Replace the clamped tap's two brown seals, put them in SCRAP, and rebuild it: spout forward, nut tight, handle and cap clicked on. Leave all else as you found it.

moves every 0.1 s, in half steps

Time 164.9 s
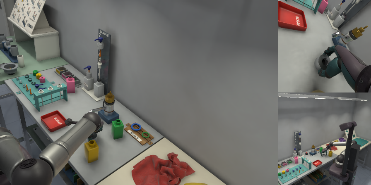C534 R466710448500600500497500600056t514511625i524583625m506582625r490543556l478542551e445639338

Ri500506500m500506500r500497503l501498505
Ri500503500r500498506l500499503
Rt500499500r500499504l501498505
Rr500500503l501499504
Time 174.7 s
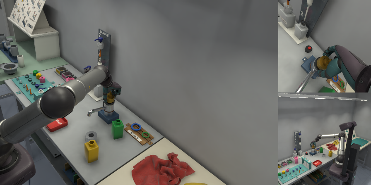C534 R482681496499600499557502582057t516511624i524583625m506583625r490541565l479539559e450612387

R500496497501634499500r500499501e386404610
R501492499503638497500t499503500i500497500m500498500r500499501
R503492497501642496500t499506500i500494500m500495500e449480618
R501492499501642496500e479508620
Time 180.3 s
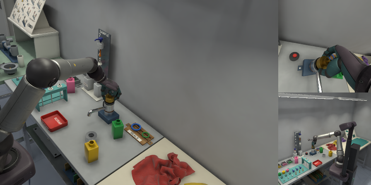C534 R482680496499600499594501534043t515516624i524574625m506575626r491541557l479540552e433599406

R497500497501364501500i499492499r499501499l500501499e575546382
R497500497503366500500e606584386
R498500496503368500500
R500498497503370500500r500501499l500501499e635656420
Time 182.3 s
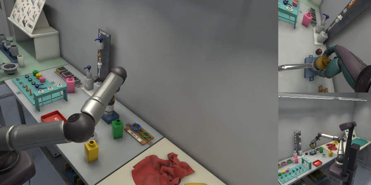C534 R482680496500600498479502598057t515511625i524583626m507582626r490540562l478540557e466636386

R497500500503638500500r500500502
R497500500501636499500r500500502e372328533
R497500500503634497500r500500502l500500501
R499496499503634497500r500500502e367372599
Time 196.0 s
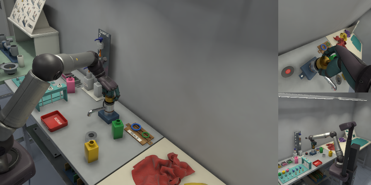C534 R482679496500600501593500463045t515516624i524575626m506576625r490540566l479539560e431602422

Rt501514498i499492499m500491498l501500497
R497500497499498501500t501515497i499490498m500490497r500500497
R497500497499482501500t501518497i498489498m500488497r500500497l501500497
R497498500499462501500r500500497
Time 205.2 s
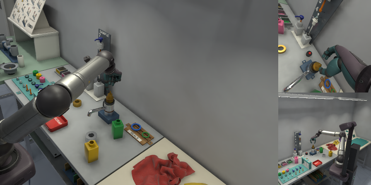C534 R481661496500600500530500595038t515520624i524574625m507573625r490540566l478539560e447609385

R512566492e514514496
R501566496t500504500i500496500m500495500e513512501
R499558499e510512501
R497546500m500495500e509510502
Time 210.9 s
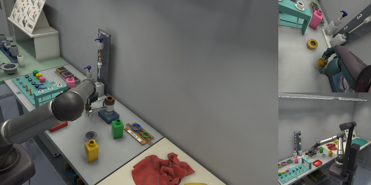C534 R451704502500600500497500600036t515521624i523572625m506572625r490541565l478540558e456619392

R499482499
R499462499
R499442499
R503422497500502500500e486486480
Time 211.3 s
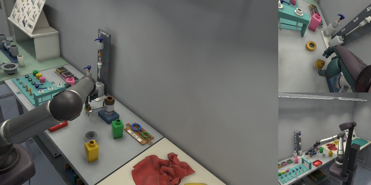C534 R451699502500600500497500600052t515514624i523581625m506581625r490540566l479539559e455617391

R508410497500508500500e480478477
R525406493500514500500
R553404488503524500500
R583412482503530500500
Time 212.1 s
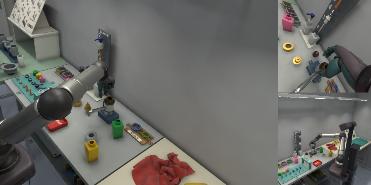C534 R473674498500600502522498598052t515513624i523581625m506581625r490540566l479539560e449611384

R571518483501520499500e510510501
R539534489500512500500t500506500i500495500m500495500e507508504
R517540496e509506505
R504532498500504500500i500495500m500495500e506506505
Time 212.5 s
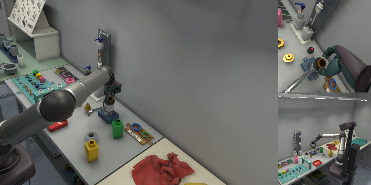C534 R482679496500600502531498595043t515518624i523577625m506577625r490540566l479539560e450613384

R499520499t500504500i500495500m500495500
Rt500504500i500495500m500495500
Ri500496500m500495500
Rt500499500i500496500m500495500
Rt500504499i500498500m500498499
Rt501512498i500495499m500496498r500501498l500500498
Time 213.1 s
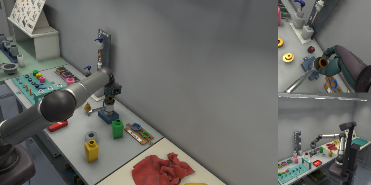C534 R482681496500600502532498595037t515519625i524572626m506571626r490540566l479539560e450613384

Rt501520496i499493498m500493497r500500497
R499498499t502519496i499492498m500492498l501500497
Rt502519495i499491498m500490497r500500497
Rr500500497l501500498
Rr500500497l500500498
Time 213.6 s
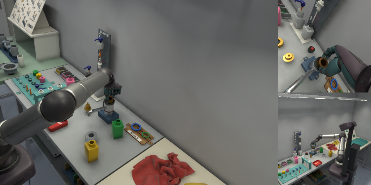C534 R482681496500600502532498595034t515522624i524571625m506571625r490540562l479539556e450613384

Rr500500497l500500498
hold
Rr500501497l500501498
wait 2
R499488501t503519496r499501499l500501498
R499480501
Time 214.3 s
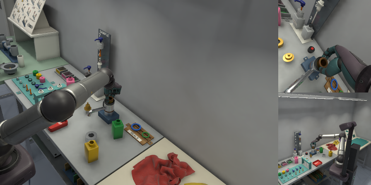C534 R482681496500600502532498595034t515522624i524571625m506571625r490541557l479541552e450613384

R499470501
R494460498501498499500r500501499
R481456491500492500500
R462454485500484500500
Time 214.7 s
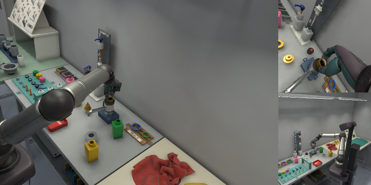C534 R481676496501600503530497595034t517522624i524571625m506571625r490542556l478541551e449612383

R431464476499474499500
R399478466499468499500e487498451
R377496458499462499500e488502444
R367510457499460501500
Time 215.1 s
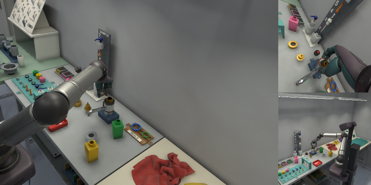C534 R471671492501600502517498598034t517522624i524571625m506571625r490542556l478541551e447611376

R366524456499458501500
R366534456499458501500t500519495r500501500
R366542456499458501500
R367548457499458501500
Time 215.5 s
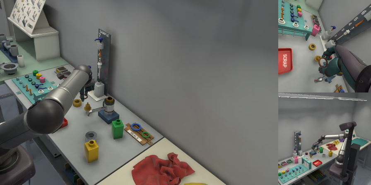C534 R446676484500600502491499600034t516522624i524571625m506571625r490543556l478541551e446613369

R371554458499458501500e519530479
R376562459499458501500e523532489
R383572460499458501500e528532498
R391580463499460499500e530530511
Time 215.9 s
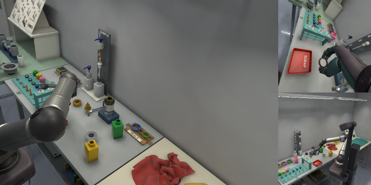C534 R426686478500600501468499595034t516522624i524571625m506571625r490543556l478541551e449617366

R410584469499464499500e534530522
R432582477500468500500e534530528
R458568487499476501500e531528528
R477550493499484501500
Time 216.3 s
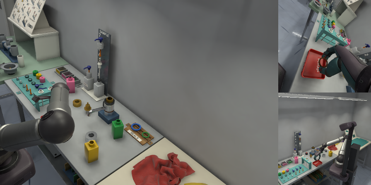C534 R414698474500600500452500588034t516522624i524571625m506571625r490543556l478541551e454622370

R490530496500490500500
hold
hold
R499500499500500500500
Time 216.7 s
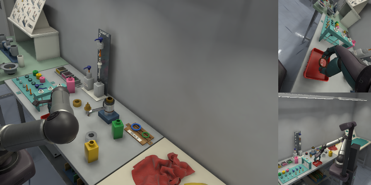C534 R412703473500600500447500585034t516522624i524571625m506571625r490543556l478541551e456624372

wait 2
R498504496
R497512495
R498528493
R498538496
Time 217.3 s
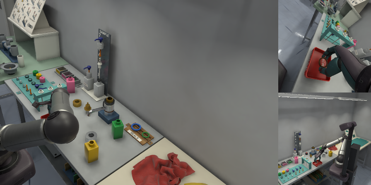C534 R412706473500600500447500585034t516522624i524571625m506571625r490543556l478541551e456624372

R499540499
R499534499t500514497i499493499m500494499
Rt500505499i500498499m500498499
Rt500499500i500501500m500501500
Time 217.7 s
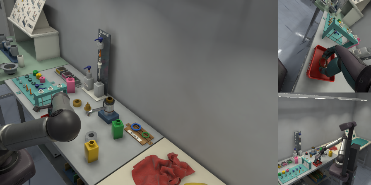C534 R412711473500600500447500585035t516522624i524572625m506572625r490543556l478541551e457624375

R499502499t500497500i500503500m500503500
Rt500497500i500503500m500503500
hold
Rt500498500r500499502l500499501
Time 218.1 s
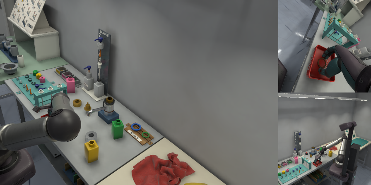C534 R412711473500600500447500585041t516518624i524575625m507575625r490543556l478541551e457624375

Rm500501500l500499503
Rr500498506l500499503
Rt499500500i499501500r500499504l501499505
Rl500500504
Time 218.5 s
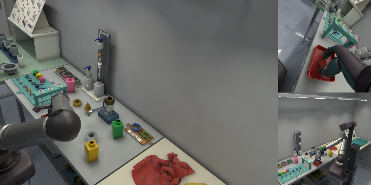C534 R412711472500600500447500585043t515517624i524575625m507576625r490541562l479540556e457624375

Rr500500502l500500503
Rl500500502
Rr500500502
Rr500500502
R500492500500502500500t500488500i500512500m500512500r500500502l500500501
R503480500500506500500t500487500i500513500m500513500
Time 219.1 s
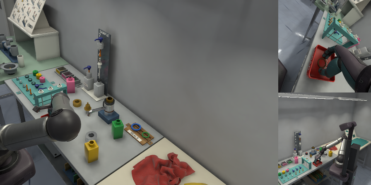C534 R412711473500600500447500585047t515516624i523578625m507578625r490541565l478540558e457624375

R513456503500514500500r500499502
R530430508500522500500l501499501
R554410518500530500500
R577402525500536500500
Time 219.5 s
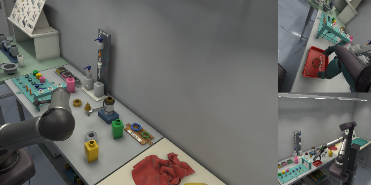C534 R416702474500600500457500590069t515505624i523589625m507588625r490540566l479539560e452620370

R597404532500540500500e469474475
R610412536500542500500
R618420538500542500500
R623428539500542500500
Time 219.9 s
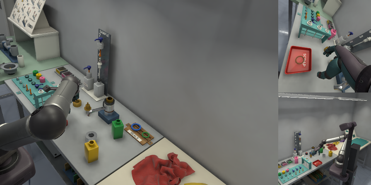C534 R431689479500600500475500597069t515505624i523589625m507588625r490540566l479539560e448615368

R627436541500540500500
R629442542501542499500
R631448542501542499500
R633454543501542499500e503486548
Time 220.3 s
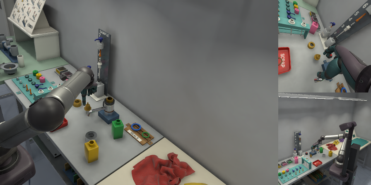C534 R454677487499600500502500600069t515505624i523589625m507588625r490540566l479539560e446611372

R633462543500540497500e510494555
R631474542499538499500
R613492536500534500500
R584516526501528499500
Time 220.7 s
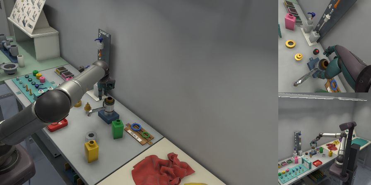C534 R476672494499600499523501597069t515505624i523589625m507588625r490540566l479539560e448611382

R551538515501518499500
R523556507500510497500
R509560502t500506500i500494500m500495500
R500556500
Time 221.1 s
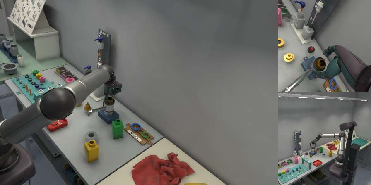C534 R482680496500600500531500595067t515505624i523588625m507588625r490540566l479539560e450612386

R499540499i500494500m500495500
R499522499t500505500i500495500m500495500
Ri500495500m500495500
Rt500504500i500495500m500495500
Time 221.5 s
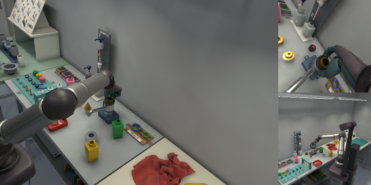C534 R482685496500600500531500595054t515511624i523581625m507581625r490540566l479539560e451613386

Rt500499500i500500501m500495500
Rt500502500i500499500m500499500
Rt501508500i500497500m500498500r500501498l500501498
Rt501513499i500494499m500497499r500500497l500500497
Rt501513499m500496499l501500497
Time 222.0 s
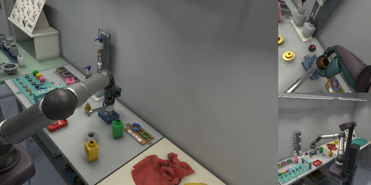C534 R482685496500600500531500595052t515512624i524579625m507579625r490540564l479539558e451613386

Rt501513499i499493500m500494499r500500497l501500497
R499496499r500500497
R499486499r500500497l500500498
R499474499i500493499r500500497l500500498e500500494
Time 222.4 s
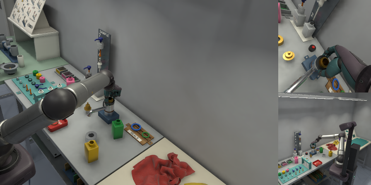C534 R482684496500600500531500595051t515512625i524579626m507579626r491540561l479539555e451613386

R497454500
R498440496r500500497l500501498
R503436487
R511440470
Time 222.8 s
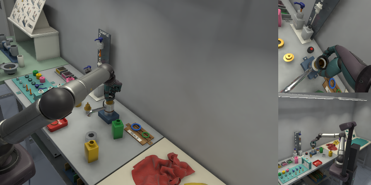C534 R483676495500600500531500595051t515512625i524579626m507579626r491540558l479540553e449612385

R525456439r499501499l500501499
R539472411e491508428
R549490388e495518412
R554504379i499494499r500501499l500501499
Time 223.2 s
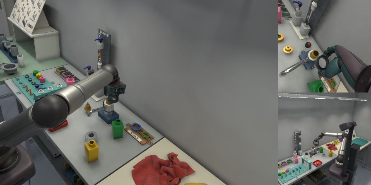C534 R489671481500600500531500595051t515512625i524579626m507579626r490540557l478541552e447612375

R555518375
R555528375
R552538378r500502499
R549548381e495550418
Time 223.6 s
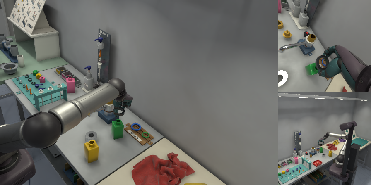C534 R497675463500600500531500595051t515512625i524579625m507579626r490542556l478542551e446617361

R547560387
R546570391
R542586401
R537598413
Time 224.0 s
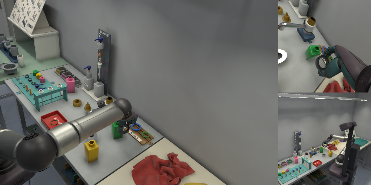C534 R506688444500600500531500595051t515512625i524579625m507579626r490543556l478542551e446626349

R527610433
R518614452e515562468
R508604473
R503586487
